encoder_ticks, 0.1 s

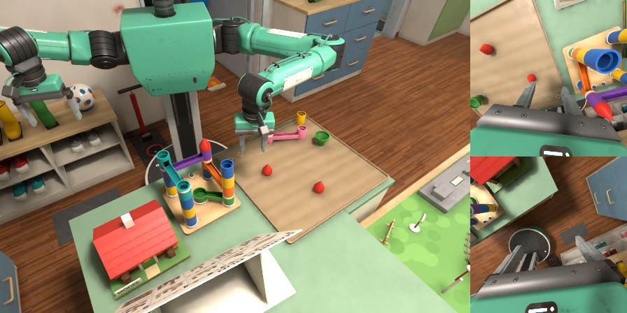R joints 142 66 -119 117 -65 98 -132, 451 -352 1071, 0 0 -100, 0 -100 0, 110. L joints 97 42 -89 101 97 -95 48, 586 193 955, 0 0 -100, -20 -98 0, 54. Torso joints 529. Base. Camera 1192 1 1561, -68 15 -71, 23 97 -1
3659,2803,690,3383,1314,3163,542,110,3157,2523,1040,3197,3147,966,2598,54,529,0,0,2048

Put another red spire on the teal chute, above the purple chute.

3660,2802,690,3382,1315,3164,541,110,3127,2589,1020,3256,3117,998,2603,54,527,0,0,2048
